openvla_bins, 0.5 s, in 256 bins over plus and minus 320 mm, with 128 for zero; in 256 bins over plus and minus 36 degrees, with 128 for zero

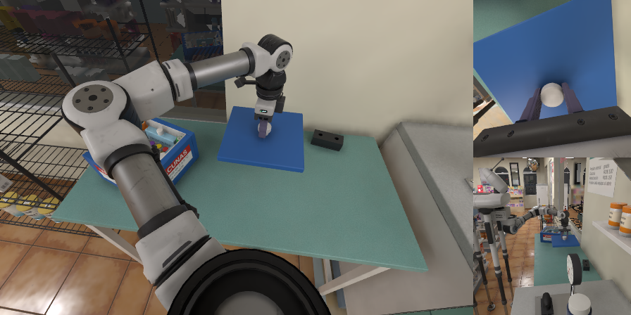R 84 -89 634, 0 64 76, 28 -73 62, 39. Base. Head 8 50. Camera 600, 0 -64 -77

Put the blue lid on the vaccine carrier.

81 125 121 128 141 142 58 128 128 128 128 128
